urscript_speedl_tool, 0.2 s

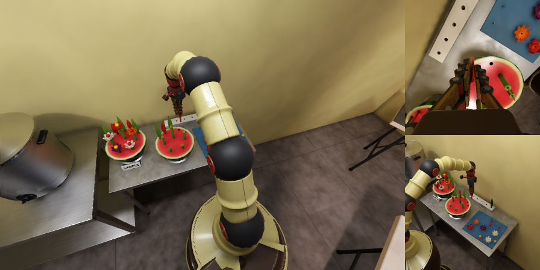R -142 749 735, 0 100 1, 81 0 -59, 7. Camera 982, 0 80 59, 100 0 0

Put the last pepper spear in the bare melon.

speedl(in_tool([-0.062, 0.045, -0.002, -0.03, -0.02, 1.33]), a=5)
rq_move(254)
